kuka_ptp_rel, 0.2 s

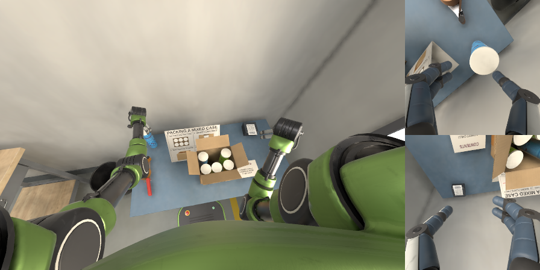R joints 31 -5 140 -23 -95 -119, 409 -428 497, 42 1 -91, 5 100 3, 73, tips 0 -46 145, 12 44 147, -12 44 146. L joints 4 33 55 -27 -57 -136, 712 309 291, -1 0 -100, 77 64 0, 73, tips 0 46 145, 12 -45 147, -12 -44 147. Torso joints 838. Base. Camera 107 -7 1113, 50 -9 -86, -17 -99 0

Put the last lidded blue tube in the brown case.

R: PTP_REL {A1 0.46, A2 0.01, A3 -0.08, A4 0.37, A5 0.16, A6 -0.22}
R: GRIP(73.1)
L: PTP_REL {A1 -0.17, A2 -0.20, A3 0.47, A4 -0.12, A5 -0.28, A6 0.07}
L: GRIP(74.1)
SET_base({forward 16.8, left 15.5, turn_left 0.02})
